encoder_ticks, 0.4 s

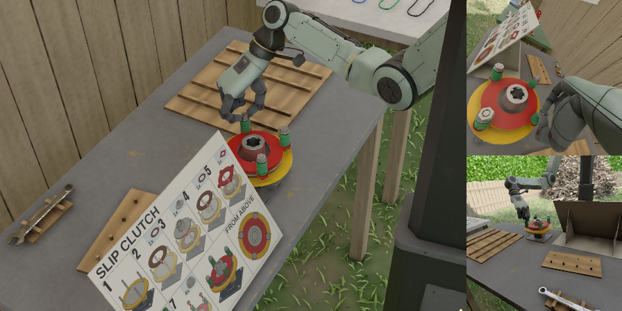R joints -63 25 71 35 -86 -74, 223 556 143, 0 -1 -100, -74 67 0, 6, tips 22 37 129, 25 72 131, 8 53 79, -13 49 72. Torso joints 833. Base. Camera -866 82 1149, 66 31 -69, 37 -93 -6
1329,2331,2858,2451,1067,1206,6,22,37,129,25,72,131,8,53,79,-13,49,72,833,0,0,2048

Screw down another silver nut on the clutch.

1296,2214,3034,2312,1226,1595,0,24,52,122,27,57,123,8,53,77,-13,50,69,833,0,0,2048
